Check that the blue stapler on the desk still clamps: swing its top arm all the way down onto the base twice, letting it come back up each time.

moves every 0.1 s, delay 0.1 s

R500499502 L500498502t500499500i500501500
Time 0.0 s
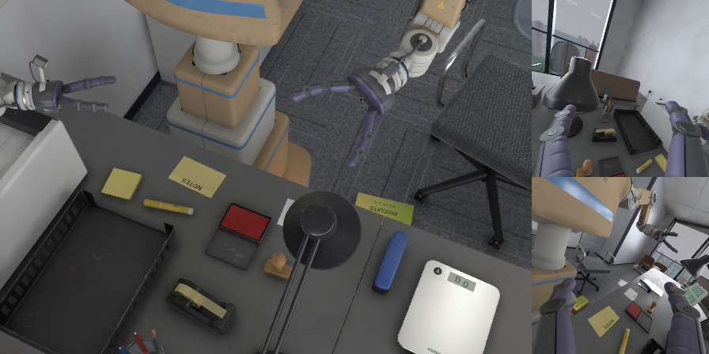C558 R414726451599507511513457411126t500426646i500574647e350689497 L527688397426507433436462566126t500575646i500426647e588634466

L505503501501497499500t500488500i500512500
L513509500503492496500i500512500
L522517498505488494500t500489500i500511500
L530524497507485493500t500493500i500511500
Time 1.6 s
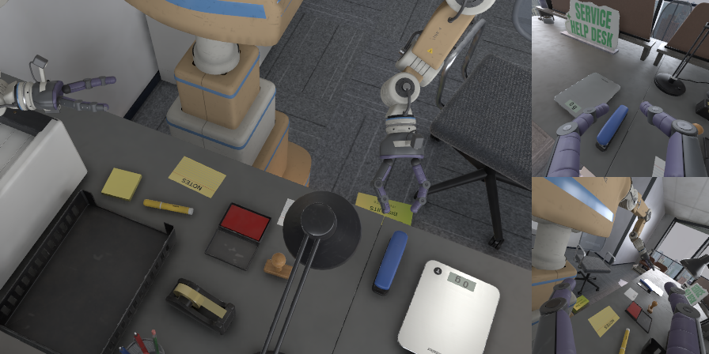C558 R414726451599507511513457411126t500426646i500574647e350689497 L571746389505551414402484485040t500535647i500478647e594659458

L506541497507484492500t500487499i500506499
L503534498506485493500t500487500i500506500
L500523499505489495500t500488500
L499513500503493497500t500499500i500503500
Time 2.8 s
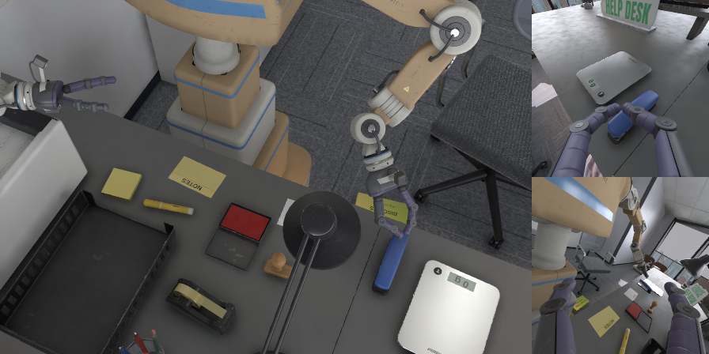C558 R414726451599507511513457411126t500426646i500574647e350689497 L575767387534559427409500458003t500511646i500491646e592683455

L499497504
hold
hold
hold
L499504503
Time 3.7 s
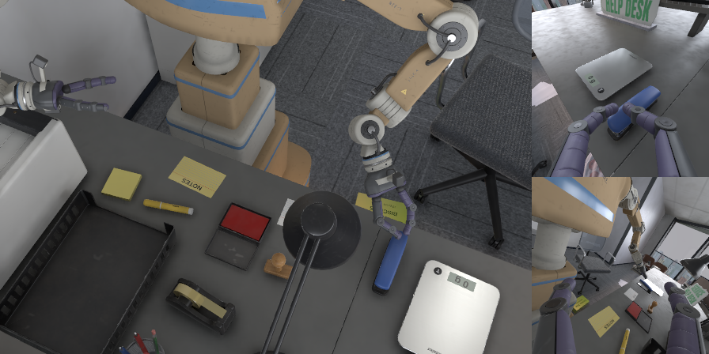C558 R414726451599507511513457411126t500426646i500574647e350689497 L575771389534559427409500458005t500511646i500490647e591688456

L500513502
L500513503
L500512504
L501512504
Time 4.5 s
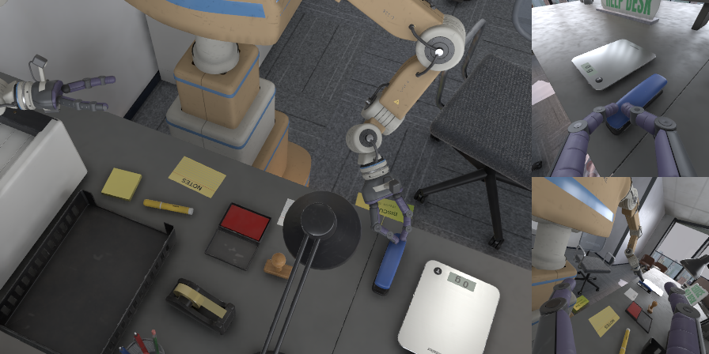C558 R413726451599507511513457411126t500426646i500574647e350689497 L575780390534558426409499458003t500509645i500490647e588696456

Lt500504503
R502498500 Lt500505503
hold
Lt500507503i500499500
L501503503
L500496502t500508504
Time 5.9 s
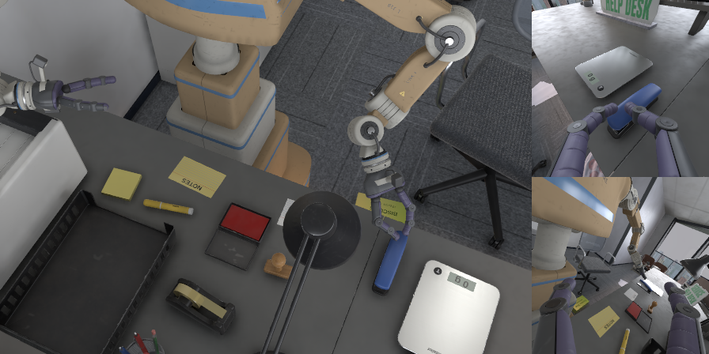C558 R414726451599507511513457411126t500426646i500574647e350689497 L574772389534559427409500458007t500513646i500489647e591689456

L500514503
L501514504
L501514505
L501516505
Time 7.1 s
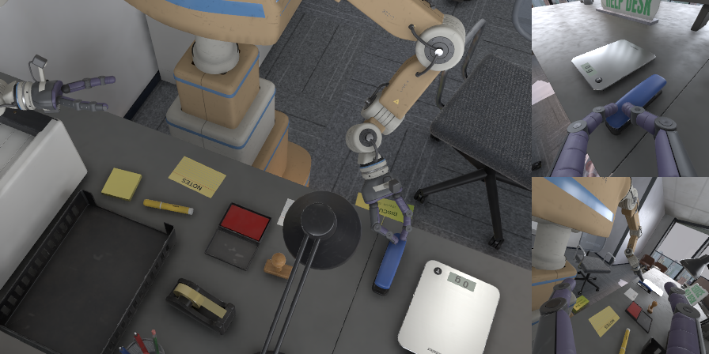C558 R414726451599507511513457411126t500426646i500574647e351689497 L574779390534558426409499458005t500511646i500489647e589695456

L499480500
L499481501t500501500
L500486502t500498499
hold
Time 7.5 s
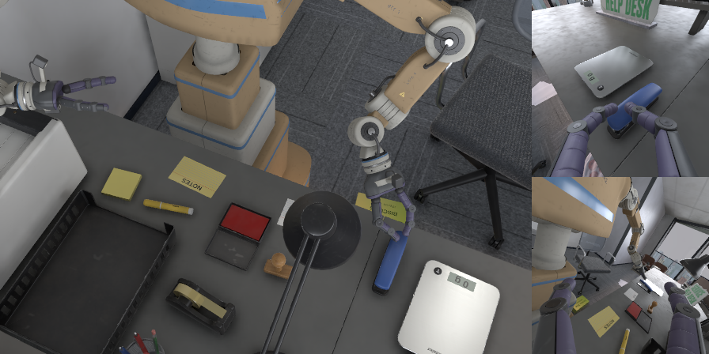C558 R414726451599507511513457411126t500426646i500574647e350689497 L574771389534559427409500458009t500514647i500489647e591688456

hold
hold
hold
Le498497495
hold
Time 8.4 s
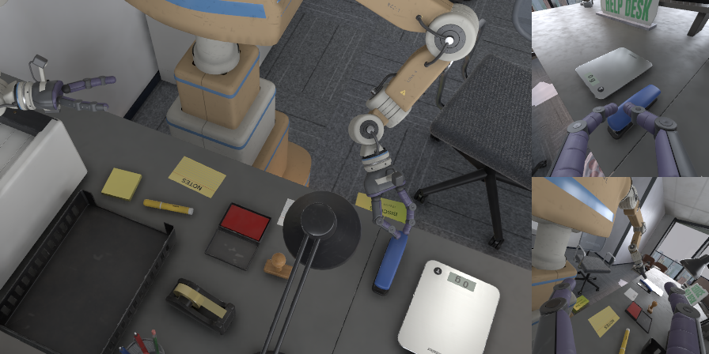C558 R414726451599507511513457411126t500426646i500574647e350689497 L574770389534559426409500458007t500512647i500489647e590685453

L499491502t500512500i500488500
L498479501t500524500i500476500
L494471504t500531500i500466500
L488465504t500536499i500462499
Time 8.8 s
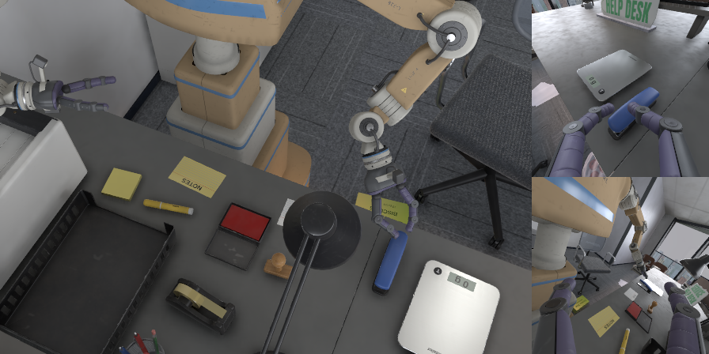C558 R414726451599507511513457411126t500426646i500574647e350689497 L574767389534559427409500458028t500524647i500479647e591681453

L484467504t500537499i500460499
L484477504t500527500i500469499
L483483504t500514500i500482499
L483486505t500507499e500496499
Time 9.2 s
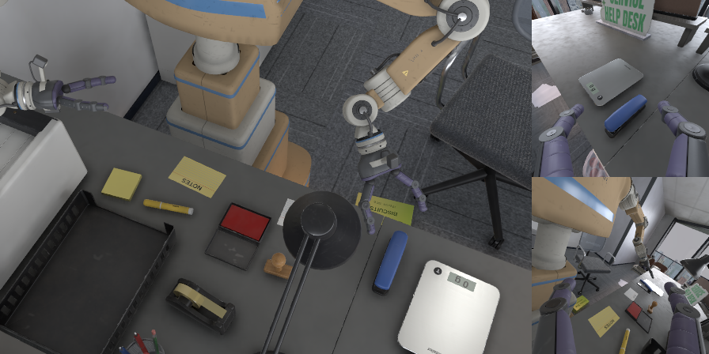C558 R414726451599507511513457411126t500426646i500574647e350689497 L567753390534559427409500458125t500571647i500429647e593675455

L482487503499502501500t500504499e499500497
L488489504499501500500t500502499e497508496
L493494507e496509496
L493494504500499500500e497507496
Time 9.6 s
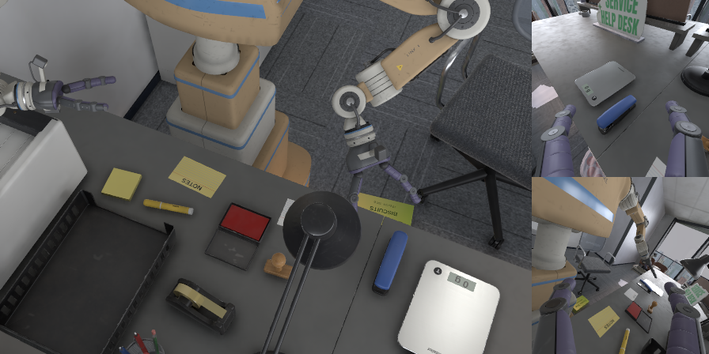C558 R414726451599507511513457411126t500426646i500574647e350689497 L562749391533559426409500459126t500575646i500426647e593675454

L494495503e498504498
L497498503
hold
hold
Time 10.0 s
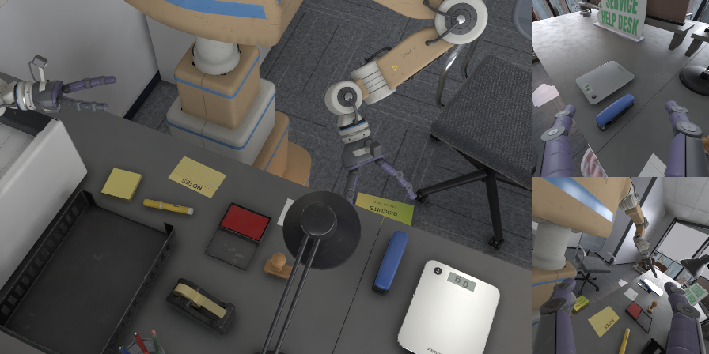C558 R414726451599507511513457411126t500426646i500574647e350689497 L560748392534559426409500458126t500575646i500426647e592677454

hold
hold
hold
hold
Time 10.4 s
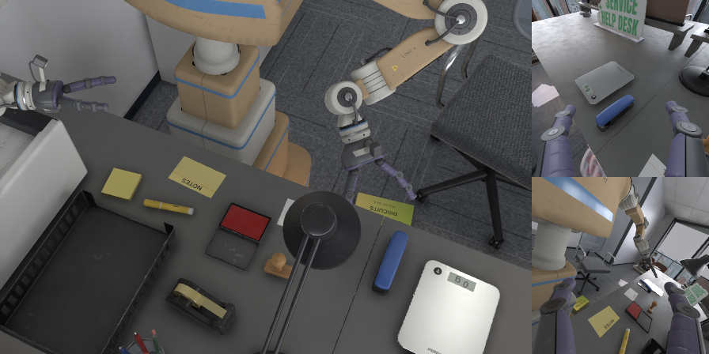C558 R414726451599507511513457411126t500426646i500574647e350689497 L560748392534559426409500458126t500575646i500426647e592677454

hold
hold
hold
hold
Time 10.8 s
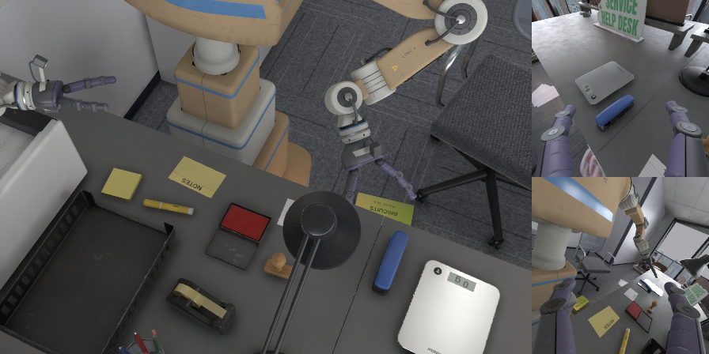C558 R414726451599507511513457411126t500426646i500574647e350689497 L560748392534559426409500458126t500575646i500426647e592677454

done
